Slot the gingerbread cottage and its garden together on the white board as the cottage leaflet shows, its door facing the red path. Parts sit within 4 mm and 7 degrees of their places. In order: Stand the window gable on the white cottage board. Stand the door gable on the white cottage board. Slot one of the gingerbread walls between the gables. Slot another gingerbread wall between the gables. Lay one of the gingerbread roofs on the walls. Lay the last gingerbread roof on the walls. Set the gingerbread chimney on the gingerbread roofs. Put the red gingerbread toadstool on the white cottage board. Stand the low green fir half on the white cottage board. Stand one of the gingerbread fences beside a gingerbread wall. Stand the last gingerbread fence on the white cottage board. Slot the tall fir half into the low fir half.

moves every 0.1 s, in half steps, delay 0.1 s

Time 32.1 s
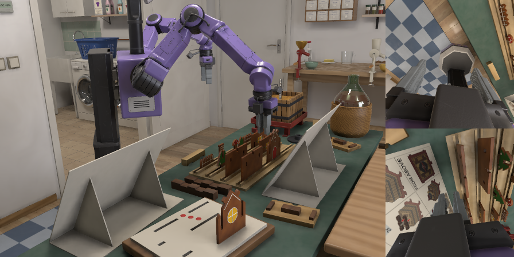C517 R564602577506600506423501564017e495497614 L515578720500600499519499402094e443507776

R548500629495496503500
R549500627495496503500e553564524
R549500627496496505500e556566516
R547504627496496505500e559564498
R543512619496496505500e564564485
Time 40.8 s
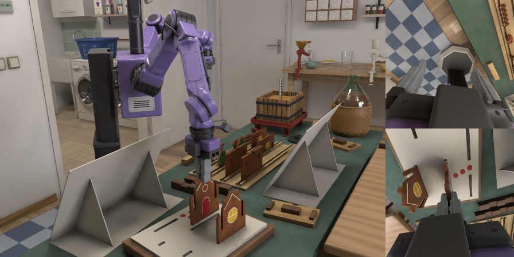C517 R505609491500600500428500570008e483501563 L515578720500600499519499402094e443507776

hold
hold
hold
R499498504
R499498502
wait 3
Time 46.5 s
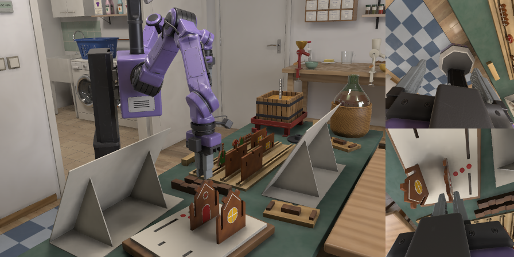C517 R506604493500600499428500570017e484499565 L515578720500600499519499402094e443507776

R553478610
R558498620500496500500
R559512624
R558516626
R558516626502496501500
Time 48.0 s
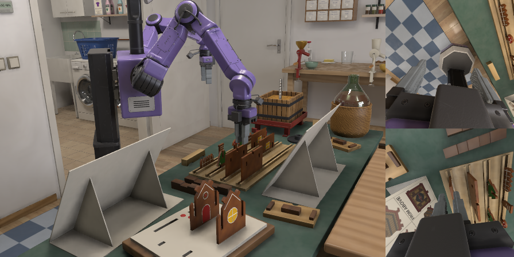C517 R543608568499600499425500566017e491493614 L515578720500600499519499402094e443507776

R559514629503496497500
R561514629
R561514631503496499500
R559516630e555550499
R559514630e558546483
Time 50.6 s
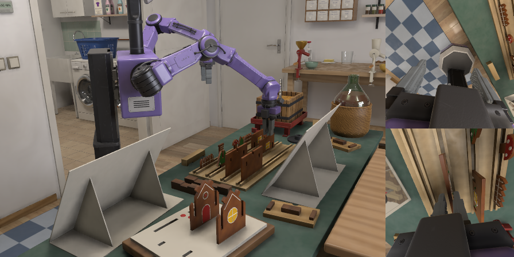C517 R582629647500600500421500561017e507527638 L515578720500600499519499402094e443507776

R494532504
R494518504
hold
hold
hold
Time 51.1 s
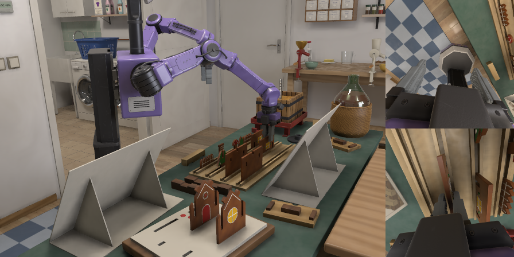C517 R582635647500600500421500561017e509531638 L515578720500600499519499402094e443507776

hold
hold
R494498506
hold
hold
R494500506502500501491
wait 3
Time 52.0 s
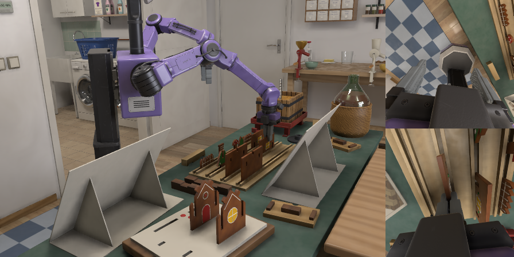C517 R582635647500600500421500561008e509530638 L515578720500600499519499402094e443507776

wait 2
R494484506
R494466506
R494446504
R492432504
R492410499501498498500
R489392490500496500500e503452446
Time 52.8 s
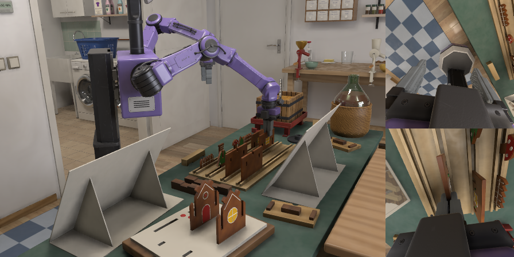C517 R582627647500600500421500561008e507525638 L515578720500600499519499402094e443507776

R478384470500490500500e501438433
R469390446500484500500
R456412421500478500500
R447436405501474503500
R440460392501472503500
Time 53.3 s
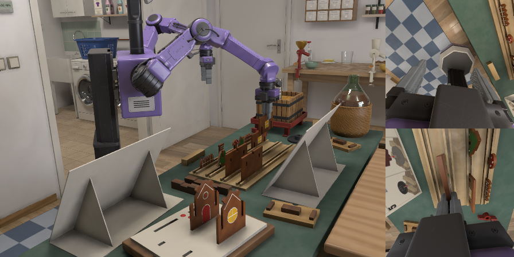C517 R578605638501600500416501555008e499507631 L515578720500600499519499402094e443507776

R438476385499470502500
R437486383499470502500
R437490383499468502500e508480410
R438490381500468500500
R438490381500468500500
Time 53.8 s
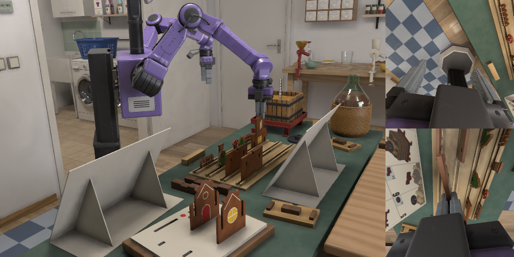C517 R566599612500600500406500535008e490494618 L515578720500600499519499402094e443507776

R437490383500470500500
R437490383499470502500
R437490383499470502500
R440488382499468502500
R440488382498468499500
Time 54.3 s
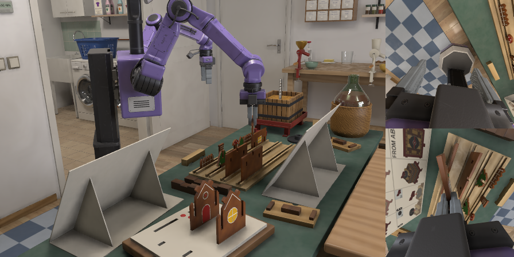C517 R553597585500600500401500513008e482487603 L515578720500600499519499402094e443507776

R440490382498468499500
R438490381497470501500
R438490381499470502500e516524417
R438490379499470502500e529528438
R438490379497468501500e540530448
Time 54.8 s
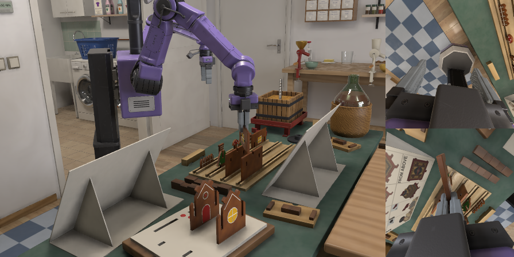C517 R541595558500600501400500490008e473485588 L515578720500600499519499402094e443507776

R438488379498468499500e546534448
R438486379498468499500e554536444
R439488377497470501500e560542439
R439488377497470501500e564548432
R436488378497468501500e566554427
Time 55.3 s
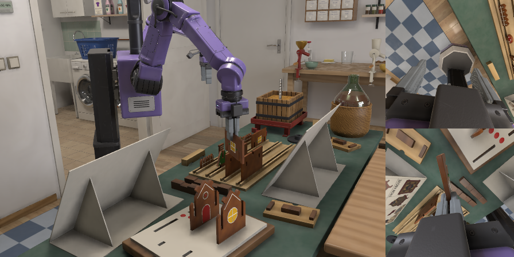C517 R529593532501600501405501468008e473486584 L515578720500600499519499402094e443507776

R436488378497468501500e568560421
R438488379497468501500e570568415
R438488379497470501500e568576408
R438488379497470501500e560584400
R437492383498470499500e543588388
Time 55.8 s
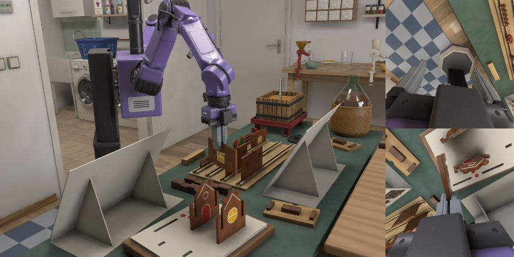C517 R516591504500600501415501447008e479491577 L515578720500600499519499402094e443507776

R438508392500470500500e534598383
R441528403500472500500e522604379
R454558428499478502500
R470578457499486502500
R485578482
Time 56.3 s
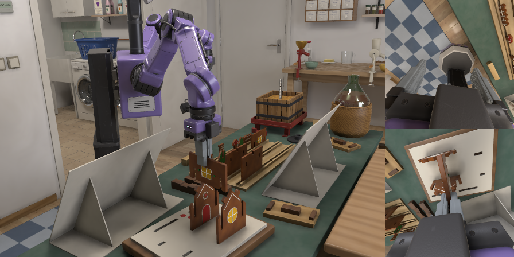C517 R504594481500600502428502431008e482501561 L515578720500600499519499402094e442507776

R491564501
R494542511
hold
hold
hold
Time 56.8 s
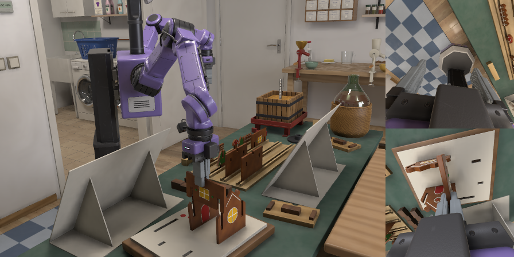C517 R503605476500600500430500429008e482507555 L515578720500600499519499402094e442507776

hold
R493508517
R493508517504498501500
R493514517
R494518517504496501500
hold
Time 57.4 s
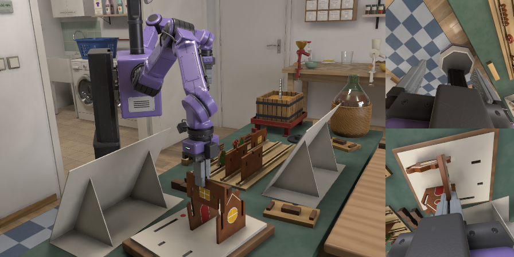C517 R504605476500600500430500428008e482507555 L515578720500600499519499402094e443507776

R494514519
hold
hold
hold
R492524518
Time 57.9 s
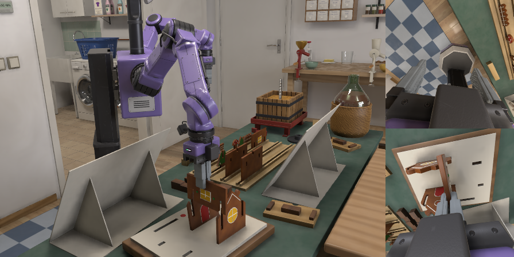C517 R504606476500600500431500427008e482508555 L515578720500600499519499402094e443507776

R492538518
R489550520
R490552518
R491552520
R491546520
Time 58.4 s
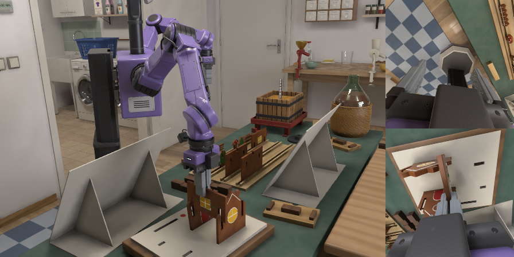C517 R504613476500600500431500428008e483510553 L515578720500600499519499402094e442507776

R491542520
R491540520
R494540519
R493540521
R491542520
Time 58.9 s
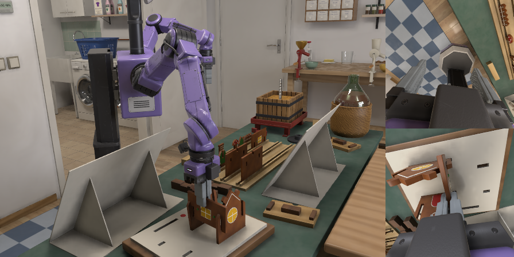C517 R504620476500600500431500428008e484514550 L515578720500600499519499402094e442507776

R491544520
R491542522
R493536523
R492530525
R492524525
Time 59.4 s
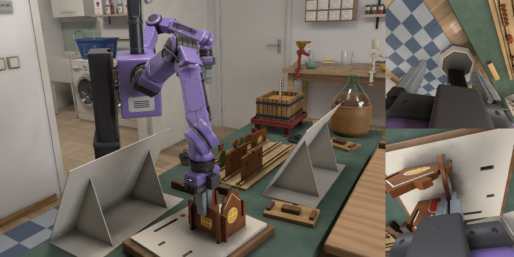C517 R504627476500600500431500428008e484518548 L515578720500600499519499402094e442507776

R492518525
hold
hold
hold
R490512524506498502509
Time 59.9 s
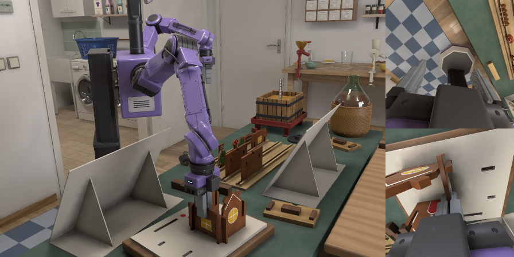C517 R504628476500600500431500428008e484519547 L515578720500600499519499402094e443507776

hold
hold
R492510525
hold
hold
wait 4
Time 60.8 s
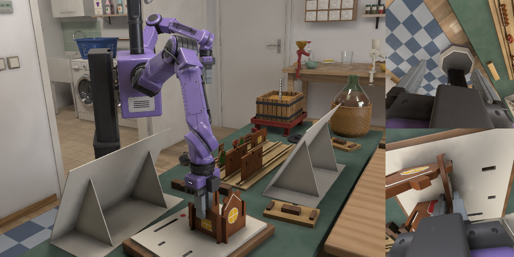C517 R504629476500600500431500428017e484519547 L515578720500600499519499402094e442507776

R492512525
hold
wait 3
R491490522504500501500
R491468522
R493438523
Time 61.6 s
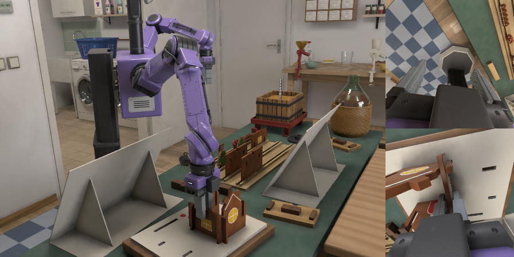C517 R504628476500600500431500428017e484519547 L515578720500600499519499402094e443507776

R493418527
R500402540504494501500
R506396559504490501500
R517410583504482501500
R529432606503474503500e529480545
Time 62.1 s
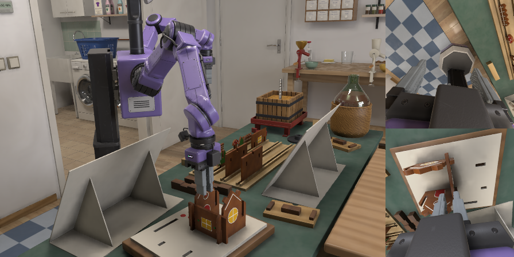C517 R505608478501600499433500426017e483507555 L515578720500600499519499402094e443507776

R535466625503470503500
R538492634503468503500
R542510638504468501500
R542516636502466501500
R545516632502466501500
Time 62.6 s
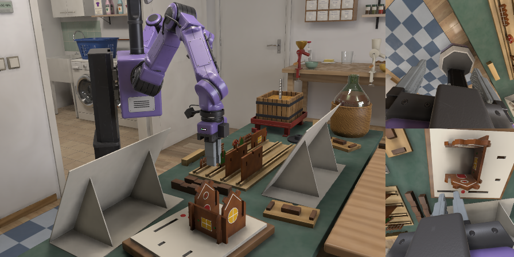C517 R513600502500600499449499414017e483494574 L515578720500600499519499402094e443507776

R545514632502466501500
R545514632503466499500
R545514632503466499500e541516524
R545514632503466499500
R545514634502468501500
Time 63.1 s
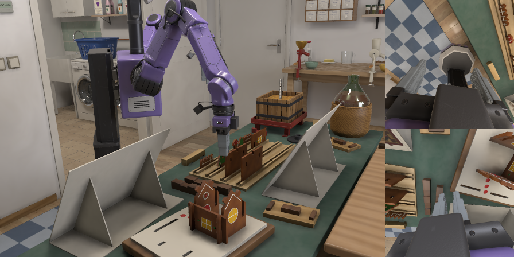C517 R523603529500600499472500404017e483489589 L515578720500600499519499402094e443507776

R545514634502468501500
R545514634501466498500
R547514635501466498500
R547512635503466499500
R547512635503468499500
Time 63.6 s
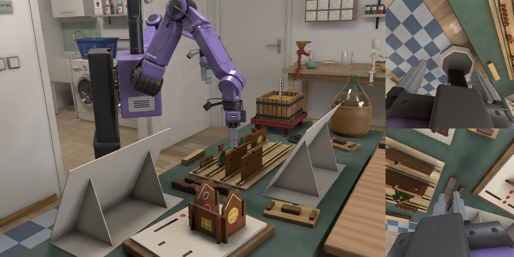C517 R532606554500600499494499400017e484488602 L515578720500600499519499402094e443507776

R547514635503468499500
R546514637503466499500e555536518
R548514637503466499500e557538519
R548512637503466499500e557540519
R548512637503468499500e556542514
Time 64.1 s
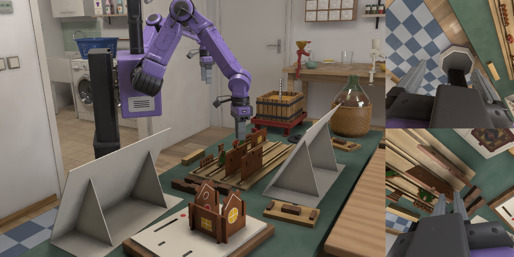C517 R543610583500600499520499402017e486490615 L515578720500600499519499402094e443507776

R546512637504468499500e558544515
R545512639504466499500e558546515
R545512639503466499500e561550513
R546512637503466499500
R546512637503468499500e566552496
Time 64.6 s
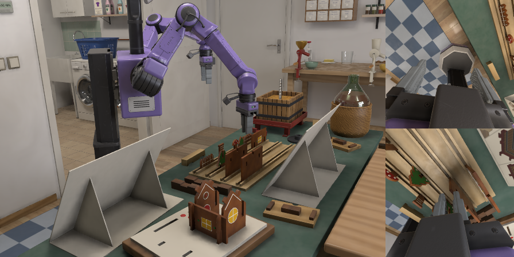C517 R552612608500600499541499409017e489496626 L515578720500600499519499402094e443507776

R545512634502468501500e570554485
R545512634503468499500e573558482
R545512632503468499500e575564482
R545512632503468499500e576570485
R544514630501468498500e580578482
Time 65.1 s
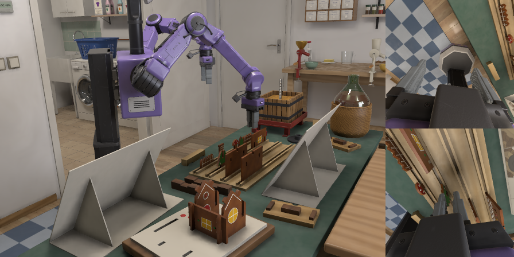C517 R563616639500600499564500423017e495504632 L515578720500600499519499402094e443507776

R541522620501470498500
R535532606503474499500
R523542573503482499500e563586481
R510544539e554568471
R504530514
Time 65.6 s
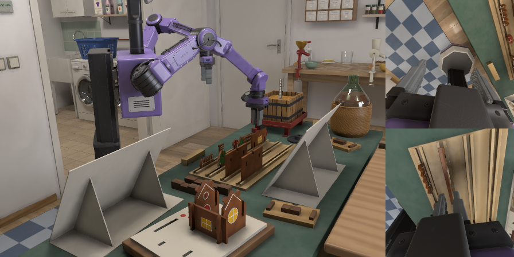C517 R572621663500600499579500439017e504519636 L515578720500600499519499402094e443507776

R499514504
hold
hold
hold
hold
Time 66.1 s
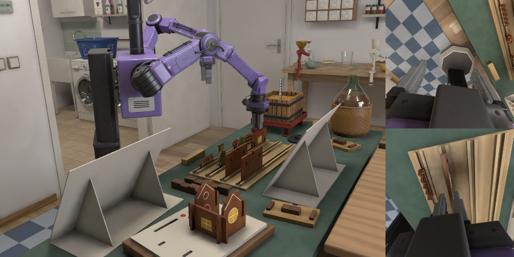C517 R572625664500600500580500439017e507522635 L515578720500600499519499402094e443507776

hold
hold
R496498505
hold
hold
R494498504500500500493
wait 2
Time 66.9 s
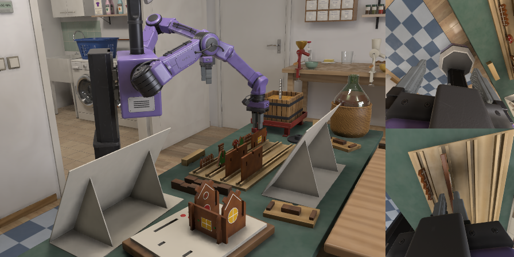C517 R572625664500600500580500439010e506522635 L515578720500600499519499402094e443507776

R496500505
hold
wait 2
R497498503500500500508
hold
hold
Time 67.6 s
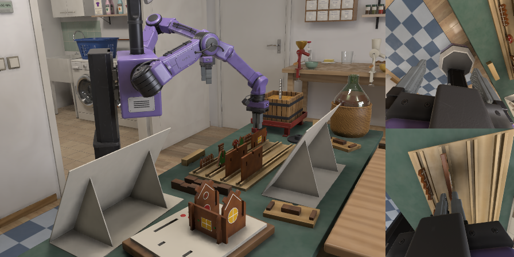C517 R572625664500600500579500439018e506522635 L515578720500600499519499402094e443507776

R496500505
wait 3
R495512503
R495526503
R497538503
R499540504
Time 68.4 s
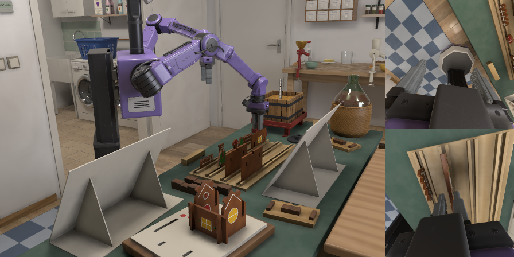C517 R572627664500600500579500439018e507523635 L515578720500600499519499402094e443507776

R497536503
R495530503
R494518504
hold
R496502505
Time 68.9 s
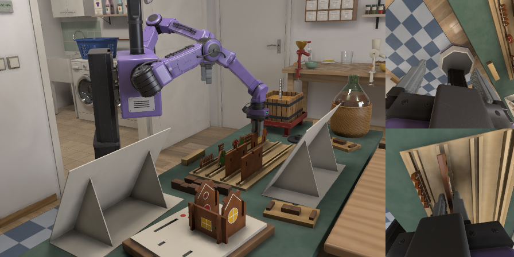C517 R572634664500600500579500439018e509527636 L515578720500600499519499402094e443507776

hold
hold
R496498505500500500491
hold
hold
hold
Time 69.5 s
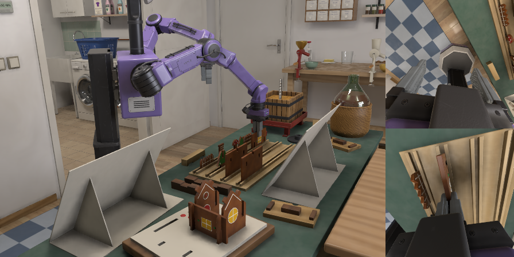C517 R573635664500600500579500439008e509528636 L515578720500600499519499402094e443507776

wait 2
R495484503
R495468503
R496448505
R494434504
R494412498
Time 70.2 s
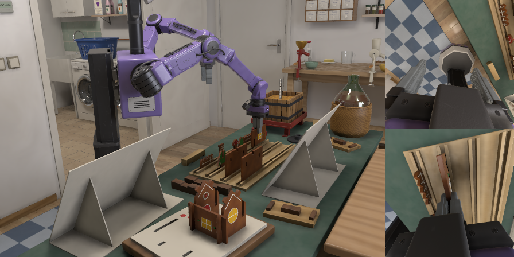C517 R572629664500600500579500439008e508525636 L515578720500600499519499402094e443507776

R491394489499504502500
R485386468499510502500
R477392446500516500500
R470414419500524500500
R461438399502530501500
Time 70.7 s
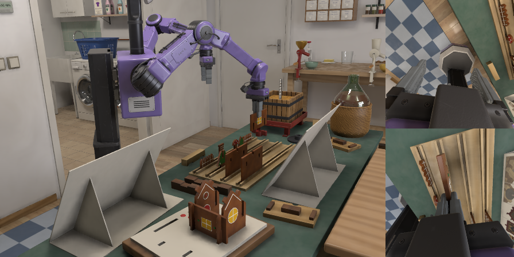C517 R571607657501600499575499434008e501510631 L515578720500600499519499402094e443507776

R457462385501534503500
R455480380501536503500
R456490376499536502500
R454492376499536502500
R454492376499536502500
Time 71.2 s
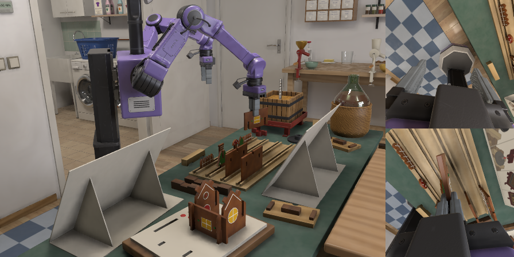C517 R563601631500600500556500417008e492496619 L515578720500600499519499402094e443507776

R454494376500536500500
R454494376500536500500
R454494376499536502500
R455494378499536502500
R455494378499536502500
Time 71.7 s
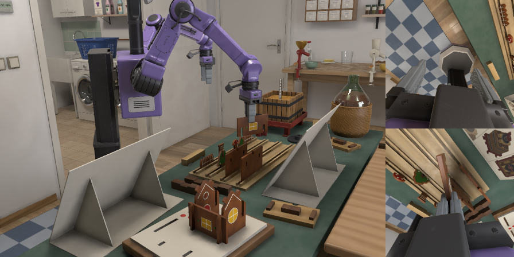C517 R554599602500600500532500405008e484489607 L515578720500600499519499402094e443507776

R455494378498536499500
R456494376498536499500
R456494376498536499500e525518430
R457494374499536502500e530522428
R457494374499536502500
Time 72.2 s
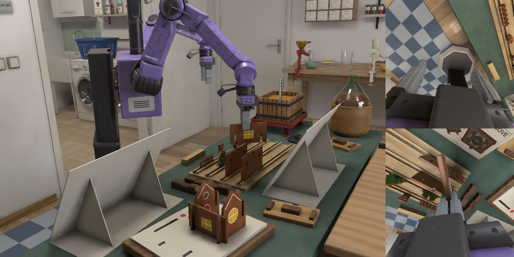C517 R545598575501600500505500400008e478486597 L515578720500600499519499402094e443507776

R455494374497536501500
R455494374497536501500
R455492374497536501500e544536428
R455492374498536499500e554540431
R455494374498536499500e563546436
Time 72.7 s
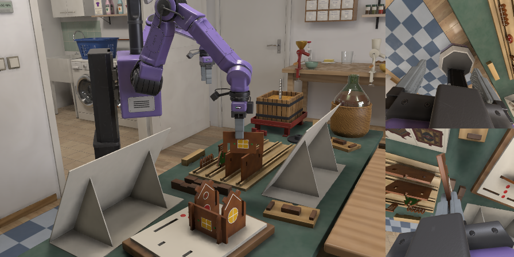C517 R537597547500600501477501403008e475486588 L515578720500600499519499402094e443507776

R455494374497536501500e566552431
R457492374497536501500e561558421
R457492374497536501500e553562408
R455492374497536501500e547566400
R455494374497536501500
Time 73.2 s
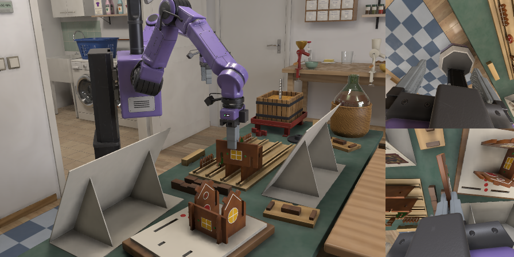C517 R528596519500600501452501412008e479489581 L515578720500600499519499402094e442507776

R455498378497534501500
R460516397497530501500
R464536417499526502500
R474548450
R486546479
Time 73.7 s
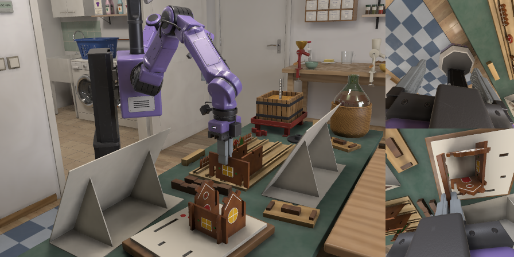C517 R520599495499600501433500426008e481497567 L515578720500600499519499402094e443507776

R494532498498502499500
R497516510
hold
hold
hold
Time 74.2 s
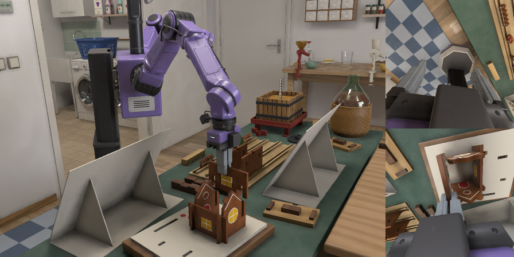C517 R520604492500600500431500428008e482500562 L515578720500600499519499402094e443507776

hold
hold
hold
R494506513
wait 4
R493516515502498501500
R491530514
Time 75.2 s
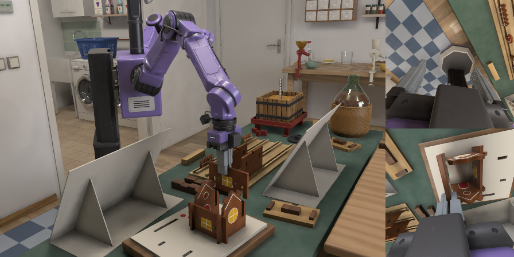C517 R520604492500600500431500428008e482501562 L515578720500600499519499402094e443507776

R491544514
R492550512
R494552513
R494550513
R494544513
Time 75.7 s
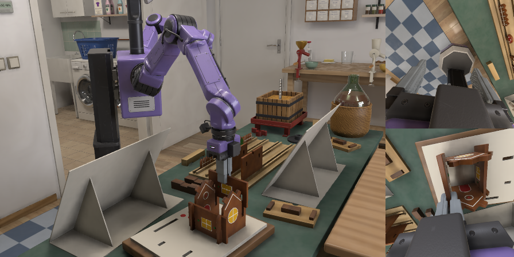C517 R519612492500600500431500428008e484504560 L515578720500600499519499402094e443507776

R494540513
R494538513
R493538515
R495540515
R495540515
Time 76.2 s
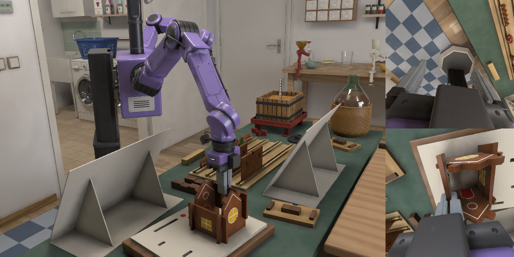C517 R519620492500600500431500428008e485508556 L515578720500600499519499402094e443507776

R493538515
R493534515
R493528515
R493522515
R495514515
